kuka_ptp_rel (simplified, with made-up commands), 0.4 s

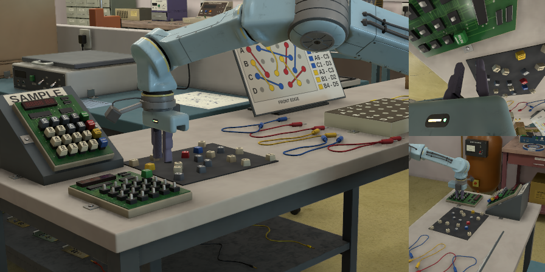R joints 21 67 -58 66 30 87 85, 515 -468 926, 1 0 -100, -11 -99 0, 24. Torso joints 541. Camera 1334 548 1259, -66 -71 -23, -73 68 -2

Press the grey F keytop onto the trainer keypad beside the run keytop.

PTP_REL {A1 0.77, A2 -2.07, A3 -1.45, A4 15.35, A5 5.98, A6 -7.62, A7 -0.71}
